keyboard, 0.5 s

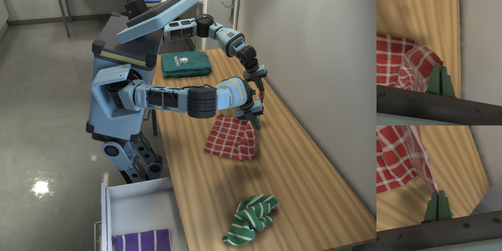R 312 890 1063, 47 87 -11, 85 -49 -21, 2. L 385 884 1365, 46 88 -11, 85 -48 -21, 3. Base. Camera 1893, 0 64 77, 100 0 0

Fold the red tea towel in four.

R> a17 f53 s2 e4 z2 L> d6 f53 s2 e4 x1
